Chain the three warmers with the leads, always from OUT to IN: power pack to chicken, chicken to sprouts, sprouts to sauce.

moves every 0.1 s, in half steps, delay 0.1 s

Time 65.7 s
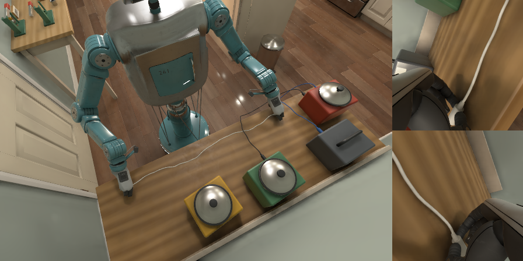C563 R412702279466592482546500411001t517535605i519558607m507543572e363665357 L595702375536592514464500593001t518465605i518442607m507456571e549673458

R515458497491474498500t502515493i503484491m500500497 L493458486491522492500t501487494i503514492m500500497
R523456498490468497500t502511495i502487493m500500497 L490456481488530490500t501492497i502510495m500500497
R527458499488464495500t501508497i502490495m500500497 L488458477488532490500m500500497
R534462499488464495500m500500497 L483462473488532490500m500500497
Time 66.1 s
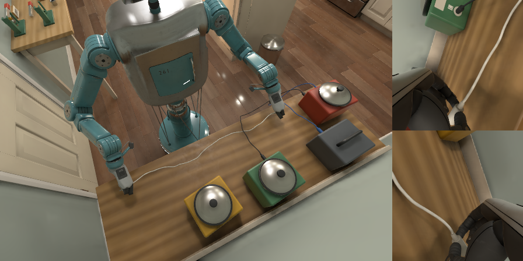C563 R417693278473591469565493424001t518534606i519558608m507543568e357659356 L594693370544590499484509598002t518466606i519442607m507456568e553670462

R541466500488464495500m500500497 L478464467488532490500
R548470501488464495500 L476468463488532490500m500500497
R551472501488464495500i501489494m500500497 L476470460488532490500
R554474503488464495500 L475472458488532490500
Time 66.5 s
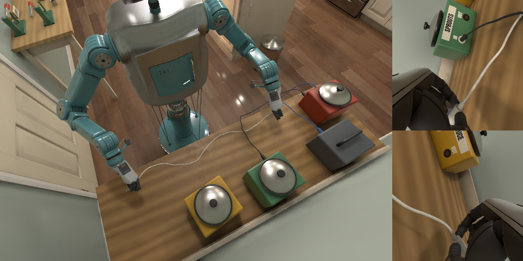C563 R427686278486588455582485444001t517534606i519558608m507543565e355655353 L589686362548585480508518598002t518466606i519442608m507456564e557666463

R556474504488462495500 L473474457488532490500m500499498
R556474504488462495500m500502499 L473474457488532490500
R556476502488464495500t502510495i503488493 L473474457488532490500
R557478503490464497500i502489493 L471476456488532490500
